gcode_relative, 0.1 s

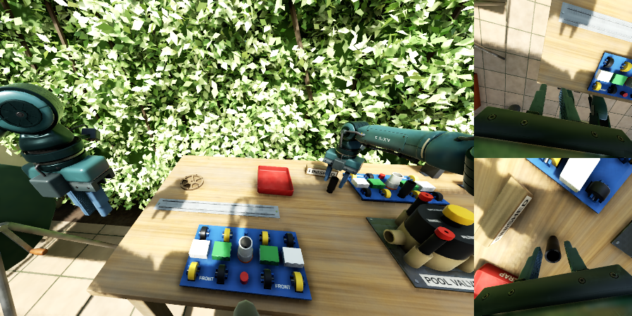R 610 -352 56, 1 -1 -100, -72 -69 0, 44. L 330 310 193, -1 0 -100, -3 -100 0, 26. Base. Camera 119 4 461, 85 4 -53, 5 -100 0

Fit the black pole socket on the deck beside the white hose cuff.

T1 G91 G1 X0.0 Y0.2 Z-0.3 A0.0 B0.0 C0.0 S4.0
